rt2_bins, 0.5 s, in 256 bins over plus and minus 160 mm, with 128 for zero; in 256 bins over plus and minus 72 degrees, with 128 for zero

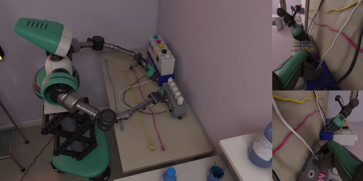R 671 -168 53, 68 -1 -73, 1 100 -1, 2, tips 18 35 124, 16 58 126, 7 45 62, -11 43 56, -22 42 51. L 674 62 51, 66 -2 -75, 4 100 1, 1, tips 19 -36 124, 16 -59 126, 7 -45 63, -10 -43 56, -22 -42 51. Base. Camera 237 -1101 1138, 17 69 -70, 97 -24 -1

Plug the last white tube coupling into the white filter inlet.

0 118 131 129 128 128 127 255 128 125 130 127 131 130 128 128 128 128 128 128 128 128 128 118 124 128 128 128 128 255 128 128 128 127 127 129 128 128 128 128 128 128 128 128 128 129 128 128
